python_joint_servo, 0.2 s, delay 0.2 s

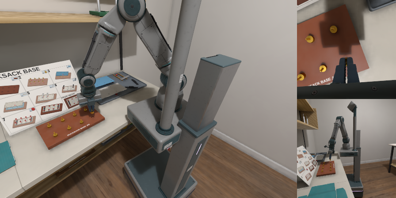R joints -69 31 -5 121 -22 26 89, 285 382 82, 21 -2 -98, -9 -100 0, 3. Torso joints 553. Base. Camera -375 513 593, 64 -53 -56, -59 -80 8
arm.servo_j([-1.204, 0.536, -0.080, 2.113, -0.376, 0.450, 1.562])
arm.gripper.move(0.003)
torso.move(0.553)
base.move(0.000, 0.000, 0.000)

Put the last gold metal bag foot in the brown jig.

arm.servo_j([-1.205, 0.558, -0.077, 2.112, -0.376, 0.426, 1.563])
arm.gripper.move(0.000)
